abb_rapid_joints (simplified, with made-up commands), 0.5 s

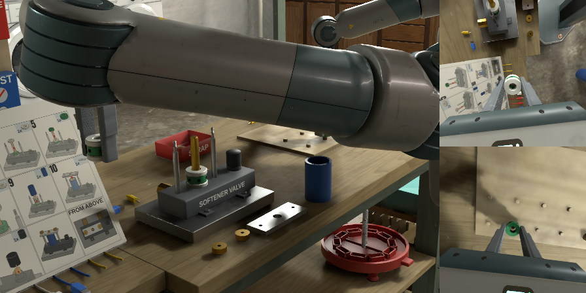R joints 105 52 -118 95 -82 73 41, 626 -373 39, 0 0 -100, -1 -100 0, 39. L joints 120 61 -108 105 -74 95 -48, 550 399 217, -1 0 -100, -100 0 1, 43. Torso joints 674. Base. Camera -237 949 538, 65 -69 -32, -74 -68 -4
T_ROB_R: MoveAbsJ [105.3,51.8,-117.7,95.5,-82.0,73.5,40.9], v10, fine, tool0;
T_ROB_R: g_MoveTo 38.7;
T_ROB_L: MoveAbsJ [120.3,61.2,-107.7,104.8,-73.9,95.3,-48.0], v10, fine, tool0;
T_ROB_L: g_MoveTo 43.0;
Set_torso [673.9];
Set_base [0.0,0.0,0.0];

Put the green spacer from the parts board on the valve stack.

T_ROB_R: MoveAbsJ [109.4,43.2,-113.4,100.9,-78.2,77.6,35.2], v300, fine, tool0;
T_ROB_R: g_MoveTo 0.0;
T_ROB_L: MoveAbsJ [120.3,61.2,-107.7,104.9,-74.0,95.2,-47.9], v10, fine, tool0;
T_ROB_L: g_MoveTo 33.1;
Set_torso [674.8];
Set_base [0.1,0.1,0.0];
